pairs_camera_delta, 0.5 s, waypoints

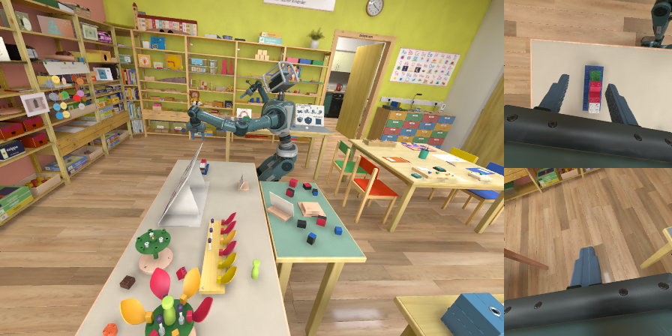R -107 -696 2067, -82 52 24, -1 -43 90, 0. L -368 -204 1438, -6 67 74, 99 12 -3, 56. Base. Camera 695, 9 -90 -44

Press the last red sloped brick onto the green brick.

R: position x=+0 y=+0 z=+1 | L: position x=+0 y=+0 z=+0 | base forward=+85 left=-57 turn_left=+7.6
